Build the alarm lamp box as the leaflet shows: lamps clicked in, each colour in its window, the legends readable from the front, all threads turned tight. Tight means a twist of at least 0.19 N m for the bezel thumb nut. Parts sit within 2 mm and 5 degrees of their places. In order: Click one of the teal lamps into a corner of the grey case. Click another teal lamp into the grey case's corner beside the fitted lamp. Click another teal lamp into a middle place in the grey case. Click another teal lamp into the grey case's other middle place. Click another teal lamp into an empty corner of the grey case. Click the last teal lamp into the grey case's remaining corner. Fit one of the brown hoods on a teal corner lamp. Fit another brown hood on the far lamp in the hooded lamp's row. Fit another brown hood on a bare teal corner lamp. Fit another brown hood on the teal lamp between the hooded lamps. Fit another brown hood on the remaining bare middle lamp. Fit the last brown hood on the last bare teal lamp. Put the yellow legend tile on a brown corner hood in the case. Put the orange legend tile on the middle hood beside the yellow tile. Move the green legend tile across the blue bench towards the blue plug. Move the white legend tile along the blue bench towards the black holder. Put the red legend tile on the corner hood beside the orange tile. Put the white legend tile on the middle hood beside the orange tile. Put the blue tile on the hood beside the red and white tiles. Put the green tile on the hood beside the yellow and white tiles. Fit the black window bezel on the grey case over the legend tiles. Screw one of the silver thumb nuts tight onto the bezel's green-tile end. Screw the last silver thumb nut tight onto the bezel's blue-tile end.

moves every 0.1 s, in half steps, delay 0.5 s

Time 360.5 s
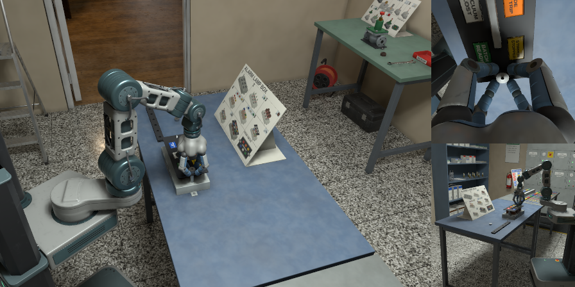C537 R486739526500600500593500463030t500476657i524500657m500524657r476500657e438636486

R500500500501388502500
R502500499500388500500t500499500r499500500
R500500500500386500500
R498500501500386500500
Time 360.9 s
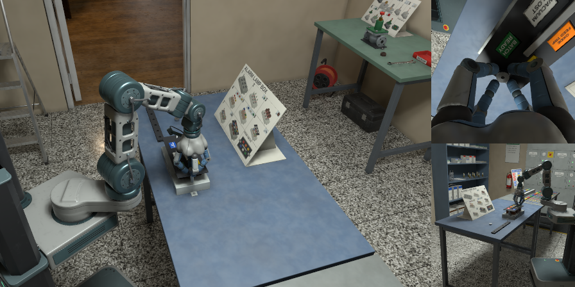C537 R486739526500600500590500544030t500476657i525500657m500524657r476500657e440637484

R500500500502386499500m500501500
R500500500502386499500
R500500500499388498500
R500500500499388498500
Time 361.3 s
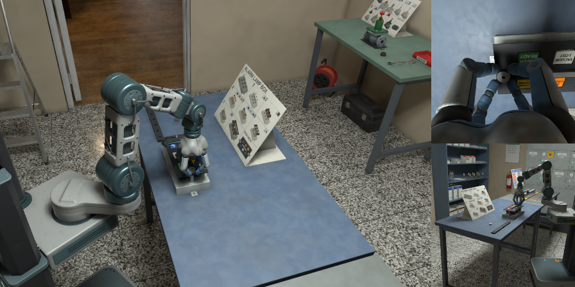C537 R486739526500600500529500596031t500475657i525500657m500524657r475500657e442637483

R500500500500386500500
R499500498500386500500
R500500500500386500500
R500500500502388499500
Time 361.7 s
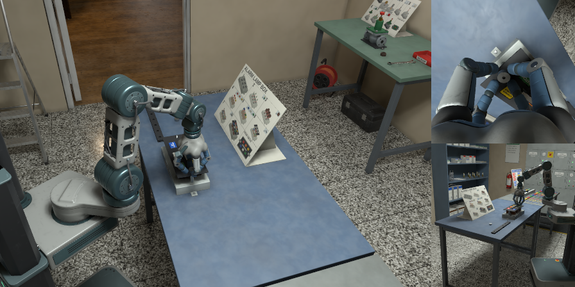C537 R486739526500600500449500586032t500475657i525500657m500525657r475500657e442637481

R500500500502388499500
R500500500499386498500
R498500501499410498500t500501500i497500499m500497499r503500499
R500500500500456500500t500505498i493500497m500492497r508500497
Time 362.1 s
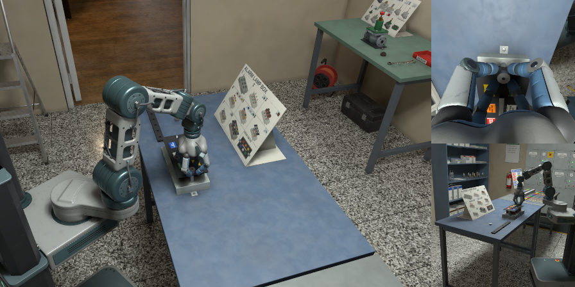C537 R486739526500600500402500520032t500475657i525500657m500525657r475500657e443638480

Rt500508497i488500495m500487495r512500495
Rt500499501i503500501m500502501r498500501
Ri506500503m500505502r495500502
Rt500497501i503500502m500501501r498500501
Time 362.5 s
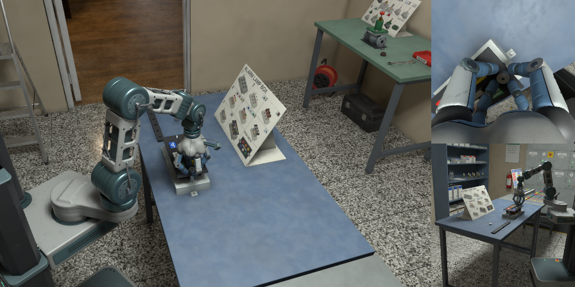C537 R485739526500600500416500446031t500475657i524500657m500525657r475500657e443638480

R500500500500502500500t500505498i493500498m500492497r508500497
R500500500500504500500t500510496i484500493m500484493r516500493e504504494
R500500500500506500500t500510495i484500492m500483492r517500492
R500500500500514500500
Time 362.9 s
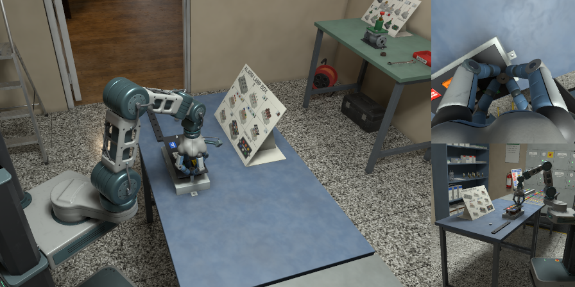C537 R485739526500600500419500442027t500477657i522500656m500523657r477500657e443638479

R501500502500550500500t500506497
R500498500500590500500
R501498502500610500500
R503500501500614500500
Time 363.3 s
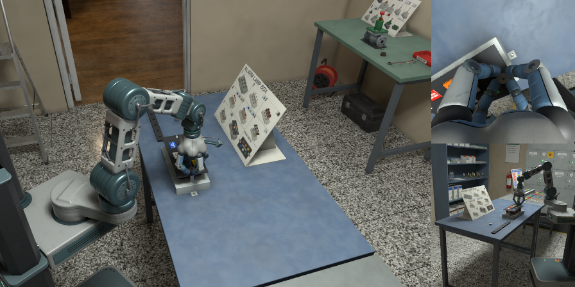C537 R485739526500600500417500444020t500481655i518500655m500520656r480500656e444639479

R503500501500614500500
R503498501500614500500
R503498501500614500500
R503500501500614500500
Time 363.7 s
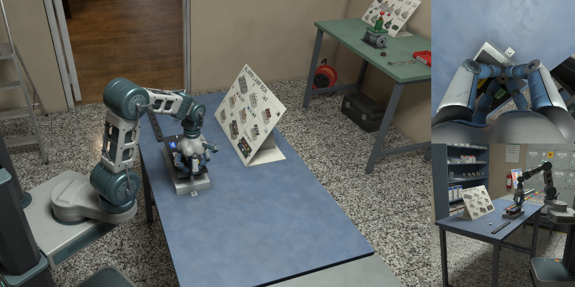C537 R485739526500600500400500496020t500481655i518500655m500519656r480500656e444638479

R503498501500614500500
R503498501500614500500
R503500501500614500500
R503498501500614500500e499500503
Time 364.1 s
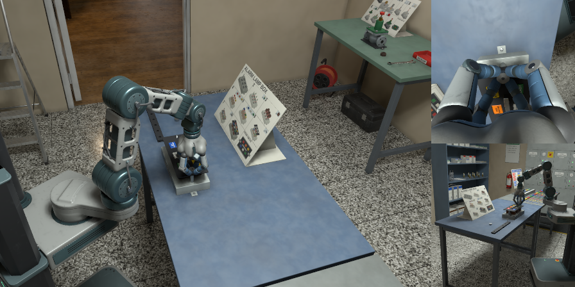C537 R485740526500600500430500571020t500481655i519500655m500519656r481500656e443638480

R503498501498614501500
R504498498500614500500
R502500499500614500500
R502498499500614500500
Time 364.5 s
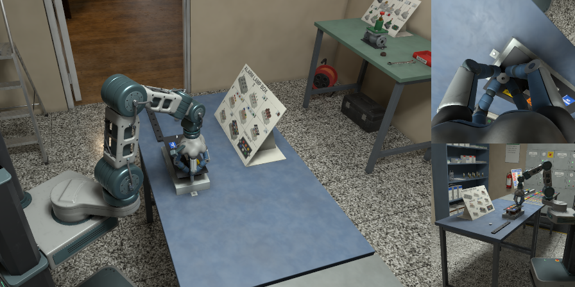C537 R485740526500600501505499600019t500481655i519500655m500519656r481500656e442637482

R504498498500614500500
R502498499500614500500
R502500499500614500500
R502500499500614500500
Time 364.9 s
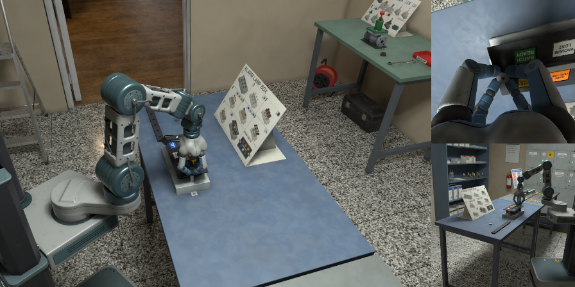C537 R485740526500600500577500564019t500481655i519500655m500519656r481500656e441637483

R502498499500616500500e494500505
R498500501500616500500t500509496i488500494m500489494r513500493
R498500501500614500500
R499500503500614500500
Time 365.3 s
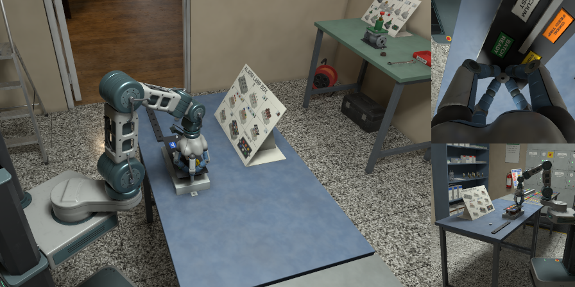C537 R485740526500600500599500487019t500480655i519500655m500518656r481500656e439636486

R501500502500616500500
R501500502500616500500
R501500502500614500500
R501500502500606500500e491500513
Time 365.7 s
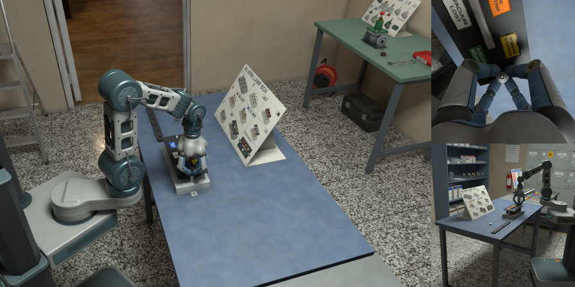C537 R485740525500600500557500418020t500479656i519500655m500517655r481500655e437636488

R501500502500570500500
Rt500507497i489499495m500487494r515499493
hold
hold
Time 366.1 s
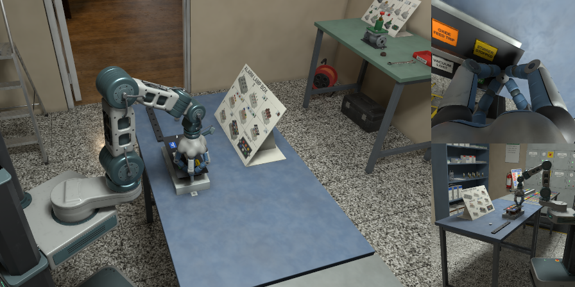C537 R485740526500600500477500403020t500480655i518500655m500519655r480500656e435636492

R501498502500498500500t500503499i494499498m500493497r507499497
R501498502500496500500t500499500i500500499m500500499r499500500
R501498502500492500500t500498500i502500500m500502500r498500500
R500500500500484500500t500496500i504500500m500504500r496500500
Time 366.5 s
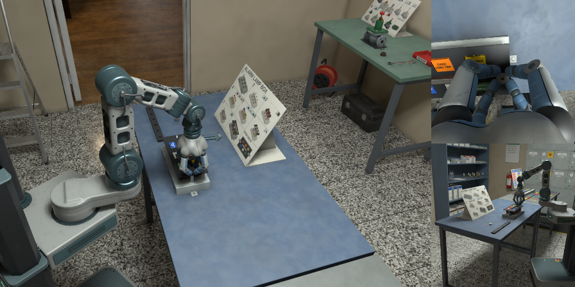C537 R485740526500600500449500414019t500481655i518500655m500519656r480500656e434636493

R500500500500450500500t500493500i507500500m500507500r494500500
R500500500500410500500t500493501i508500501m500509501r493500501
R502500499502390499500t500494502i507500502m500507501r494500501
R500500500502386499500i505500502
R500500500500386500500t500498501r498500501
